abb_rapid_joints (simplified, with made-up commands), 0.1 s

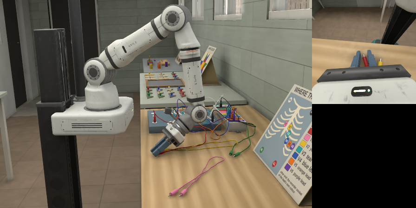R joints 18 54 120 -34 57 -4, 298 -185 815, -74 -25 -62, -32 95 0, 21. Torso joints 542. Base. Camera 410 -1461 1312, -8 97 -23, 100 7 -3
MoveAbsJ [17.7,53.7,120.0,-33.8,56.6,-4.2], v10, fine, tool0;
g_MoveTo 20.7;
Set_torso [542.0];
Set_base [0.0,0.0,0.0];

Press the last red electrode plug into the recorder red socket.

MoveAbsJ [16.8,51.7,119.7,-32.7,58.7,-5.3], v80, fine, tool0;
